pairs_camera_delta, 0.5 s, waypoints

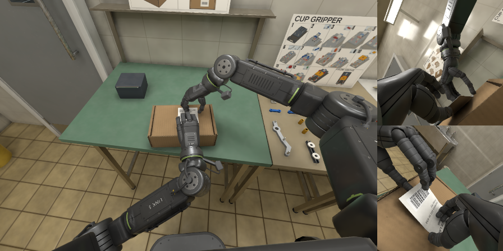R 19 -56 594, -1 63 78, -100 -1 0, 30, tips 13 18 104, 18 61 105, 3 61 105, -10 62 102, -23 64 92. L 3 -11 524, -14 -37 92, 1 93 38, 26, tips 13 -17 104, 18 -56 105, 3 -56 105, -10 -56 102, -23 -58 92. Base. Camera 1359, 0 -63 -77

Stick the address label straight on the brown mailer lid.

R: position x=+1 y=+3 z=+3 rotation rx=-0.2 ry=+0.4 rz=-0.2 grip=+3 thumb thumb_x=+0 thumb_y=+0 thumb_z=+0 index index_x=+0 index_y=+1 index_z=+0 middle middle_x=+0 middle_y=+4 middle_z=+2 ring ring_x=+0 ring_y=+0 ring_z=+0 little little_x=+0 little_y=+0 little_z=+0 | L: position x=-27 y=+22 z=-32 rotation rx=-0.1 ry=+3.3 rz=+2.1 grip=+16 thumb thumb_x=-1 thumb_y=+8 thumb_z=+0 index index_x=+0 index_y=-13 index_z=+0 middle middle_x=+0 middle_y=-13 middle_z=+0 ring ring_x=+0 ring_y=-14 ring_z=+0 little little_x=+0 little_y=-13 little_z=+0 | base forward=+0 left=+0 turn_left=+0.0
